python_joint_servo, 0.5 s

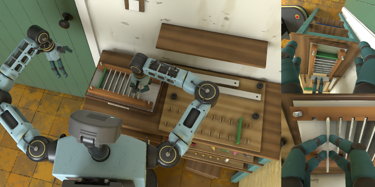R joints 103 38 -99 107 99 -87 -9, 444 -114 97, 0 -1 -100, 23 97 -1, 0, tips 19 -8 130, 19 8 130, -19 7 131, -19 -9 131. L joints 103 54 -88 87 -71 95 35, 512 246 185, -1 -24 -97, 100 -1 0, 112, tips 19 66 131, 19 -66 131, -19 -66 131, -19 66 131. Torso joints 577. Base. Camera -209 -183 1409, 43 5 -90, 5 -100 -3
right.servo_j([1.790, 0.663, -1.719, 1.859, 1.724, -1.517, -0.159])
right.gripper.move(0.000)
right.move_thumb(0.019, -0.008, 0.130)
right.move_index(0.019, 0.008, 0.130)
right.move_middle(-0.019, 0.007, 0.131)
right.move_ring(-0.019, -0.009, 0.131)
left.servo_j([1.804, 0.939, -1.538, 1.516, -1.239, 1.661, 0.612])
left.gripper.move(0.112)
left.move_thumb(0.019, 0.066, 0.131)
left.move_index(0.019, -0.066, 0.131)
left.move_middle(-0.019, -0.066, 0.131)
left.move_ring(-0.019, 0.066, 0.131)
torso.move(0.577)
base.move(0.000, 0.000, 0.000)

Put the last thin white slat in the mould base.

right.servo_j([1.775, 0.661, -1.730, 1.861, 1.703, -1.504, -0.158])
right.move_thumb(0.019, -0.001, 0.127)
right.move_index(0.019, -0.002, 0.126)
right.move_middle(-0.019, -0.004, 0.125)
right.move_ring(-0.019, 0.003, 0.125)
